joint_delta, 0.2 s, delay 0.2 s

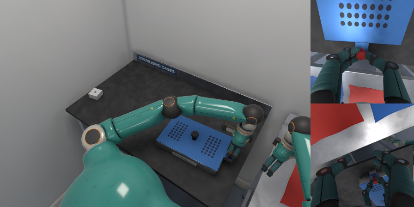R joints 126 86 -67 95 108 -109 -127, 509 -322 135, 0 0 -100, -98 20 0, 52, tips 0 -35 146, 12 34 146, -12 34 147. L joints 143 8 -77 44 -72 102 82, 491 -168 87, -7 4 -100, 97 23 -6, 10, tips 0 14 144, 12 -14 146, -12 -14 146. Torso joints 320. Base. Camera -79 -308 895, 48 52 -71, 71 -70 -3

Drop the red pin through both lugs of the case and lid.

R500500500500500500500501t500500500i500500500m500500500 L492502498510498492504490t500480490i500517493m500516493 B500500500
